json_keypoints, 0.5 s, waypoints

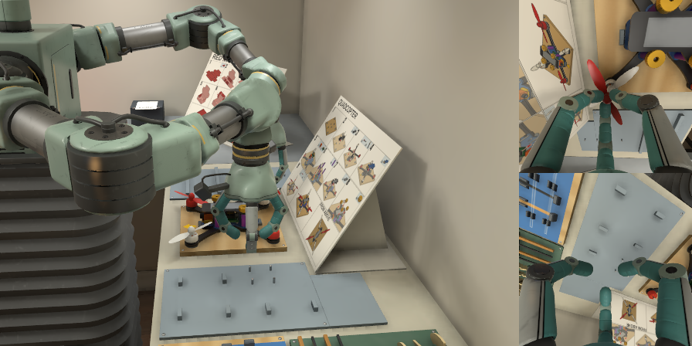R 453 -298 127, 0 0 -100, 6 100 0, 40, tips 0 -28 133, 24 14 133, -24 14 133. L 538 89 81, 4 -1 -100, -88 -47 -3, 10, tips 0 15 147, 10 -6 147, -11 -7 147. Base. Camera 364 -1097 572, 12 92 -37, 99 -12 2
{"right": {"points": [452.5, -297.8, 247.3, 451.0, -327.6, 127.3, 454.9, -267.7, 127.4], "thumb": [0.0, -28.0, 133.0], "index": [24.4, 13.8, 132.6], "middle": [-24.1, 14.0, 132.8]}, "left": {"points": [533.0, 89.5, 201.4, 524.4, 81.6, 81.0, 550.8, 95.8, 82.0], "thumb": [0.0, 15.2, 146.8], "index": [9.7, -5.8, 146.6], "middle": [-10.6, -6.6, 146.7]}, "base": [0.0, 0.0, 0.000]}

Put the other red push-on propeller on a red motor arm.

{"right": {"thumb": [0.0, -28.1, 133.0], "index": [24.1, 13.8, 133.0], "middle": [-24.1, 14.0, 132.7]}, "left": {"points": [524.6, -58.3, 202.7, 524.4, -67.0, 82.6, 538.8, -53.1, 83.3], "thumb": [0.0, 8.7, 143.8], "index": [2.7, -0.8, 142.6], "middle": [-3.4, -0.9, 142.7]}, "base": [0.1, 0.0, 0.000]}
